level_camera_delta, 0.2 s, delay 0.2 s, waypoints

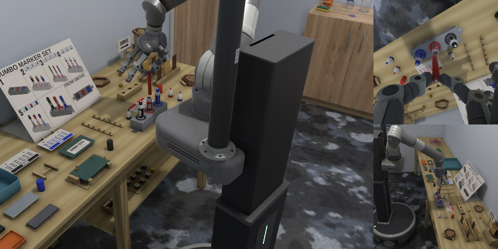R -125 681 1430, -12 98 13, -85 -3 -52, 10, tips 0 -17 176, 30 103 172, 0 16 178, -30 106 171. Camera 1717, 2 55 84, 100 -4 0

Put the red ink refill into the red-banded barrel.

R499521500500500500490t500504498i500500499m500492497r500500500
